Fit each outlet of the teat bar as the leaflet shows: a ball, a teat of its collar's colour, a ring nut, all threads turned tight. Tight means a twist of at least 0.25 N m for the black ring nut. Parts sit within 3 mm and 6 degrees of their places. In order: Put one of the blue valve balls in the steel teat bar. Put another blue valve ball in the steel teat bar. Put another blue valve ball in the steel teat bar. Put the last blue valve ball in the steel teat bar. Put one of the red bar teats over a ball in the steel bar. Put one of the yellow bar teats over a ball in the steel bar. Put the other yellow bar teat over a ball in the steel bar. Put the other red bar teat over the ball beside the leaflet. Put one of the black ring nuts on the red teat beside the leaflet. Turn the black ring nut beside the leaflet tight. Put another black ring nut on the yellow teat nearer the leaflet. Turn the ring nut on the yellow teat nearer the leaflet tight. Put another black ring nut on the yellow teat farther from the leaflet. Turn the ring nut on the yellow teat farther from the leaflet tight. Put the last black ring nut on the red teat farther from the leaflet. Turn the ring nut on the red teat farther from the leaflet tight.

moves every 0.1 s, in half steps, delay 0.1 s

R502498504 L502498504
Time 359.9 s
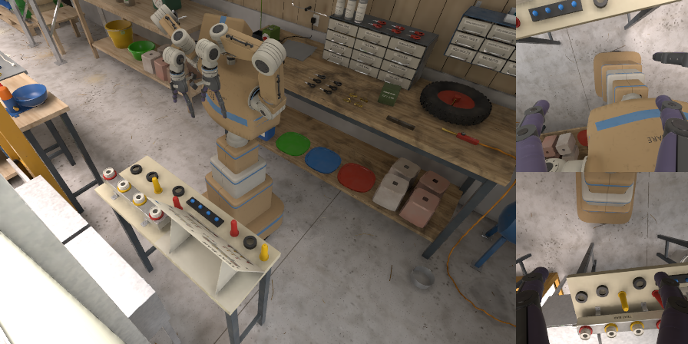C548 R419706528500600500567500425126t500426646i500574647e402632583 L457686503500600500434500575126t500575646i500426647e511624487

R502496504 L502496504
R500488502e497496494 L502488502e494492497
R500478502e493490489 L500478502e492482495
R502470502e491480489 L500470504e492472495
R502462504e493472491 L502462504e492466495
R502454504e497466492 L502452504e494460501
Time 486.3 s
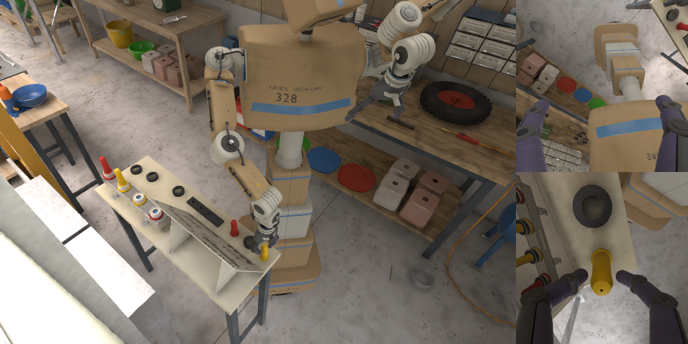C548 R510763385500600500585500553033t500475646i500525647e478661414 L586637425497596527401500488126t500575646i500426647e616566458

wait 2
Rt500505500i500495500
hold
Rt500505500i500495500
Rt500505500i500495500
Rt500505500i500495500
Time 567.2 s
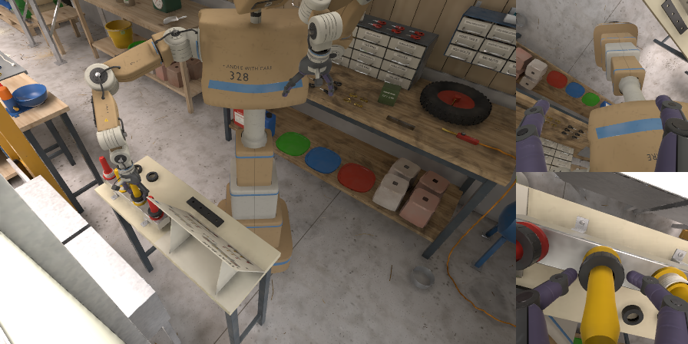C548 R380751438500600500409500541060t500461646i500538646e369643476 L541637454499596527400500495126t500575646i500426647e575566485

hold
Rt500505500i500495500
hold
R502496502500502502500t500505500
Rt500501500i500499500
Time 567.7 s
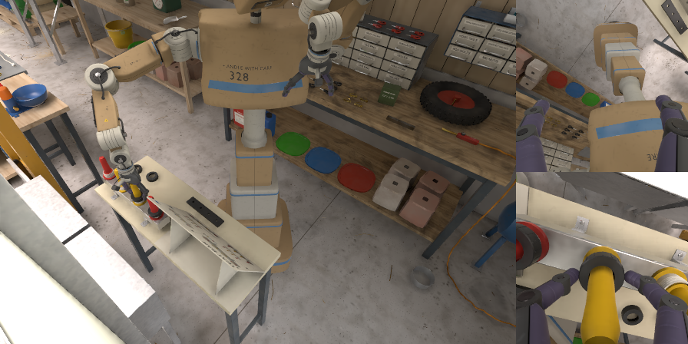C548 R380751438500600500409500541054t500464646i500535646e369643476 L541637454499596527400500495126t500575646i500426647e575566485

R502496502500502500500t500511498i500485498
R502496502500506500500t500520495i500472492
R502496502500518500500t500525492i500465488
R502496502500554500500t500523494i500469490
R502496502500590500500t500521494i500471491
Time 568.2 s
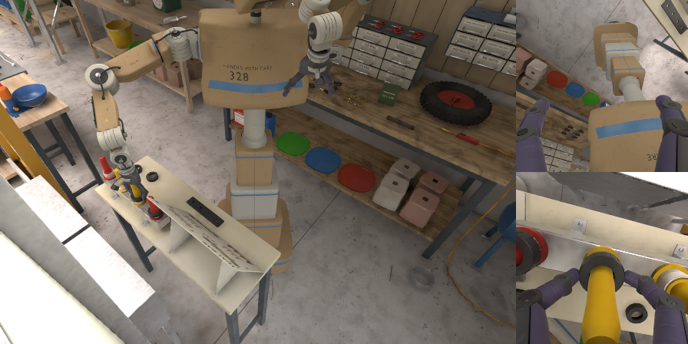C548 R380751438500600500418500558049t500466646i500532646e369643477 L541637454499596527400500495126t500575646i500426647e575566485

R502496502500608500500t500519495i500473492
R502496504500610502500t500518496i500475493
R500496504500610502500t500517496i500476494
R500496504500610500500i500477494
R500496504500612500500t500516496i500478494e502508498
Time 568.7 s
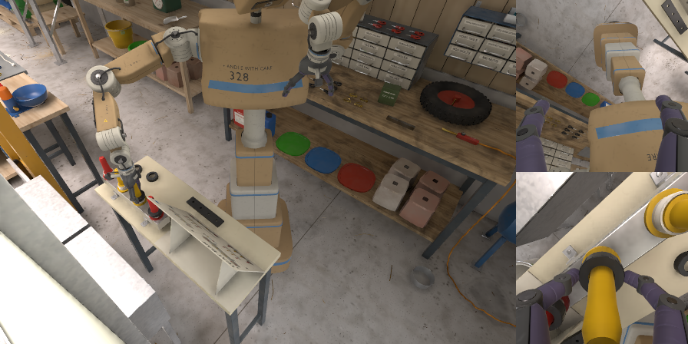C548 R380751438500600500495500600050t500466646i500533646e369645478 L541637454499596527400500495126t500575646i500426647e575566485

R500496504500612502500
R502496504500610502500i500478495
R502496504500610500500
R500496504500612500500
R502496504500612500500
